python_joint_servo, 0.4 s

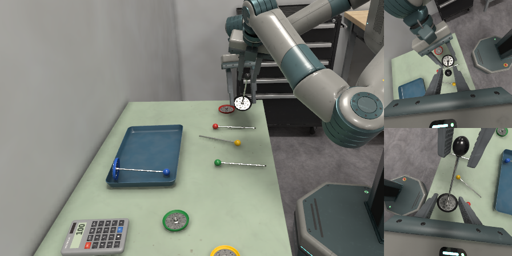R joints 57 3 -58 90 -113 95 -31, 552 153 109, -10 38 -92, 97 25 0, 67. L joints 52 51 -35 120 -90 93 -38, 536 218 229, 11 -49 -87, -98 7 -17, 33. Torso joints 776. Camera 508 1147 609, 20 -83 -52, -98 -19 -7
right.servo_j([1.003, 0.048, -1.020, 1.575, -1.977, 1.664, -0.543])
right.gripper.move(0.067)
left.servo_j([0.899, 0.892, -0.603, 2.103, -1.563, 1.621, -0.666])
left.gripper.move(0.033)
torso.move(0.776)

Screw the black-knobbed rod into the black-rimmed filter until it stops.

right.servo_j([0.987, 0.060, -1.029, 1.635, -2.039, 1.647, -0.455])
right.gripper.move(0.057)
left.servo_j([0.907, 0.893, -0.611, 2.100, -1.561, 1.619, 0.393])
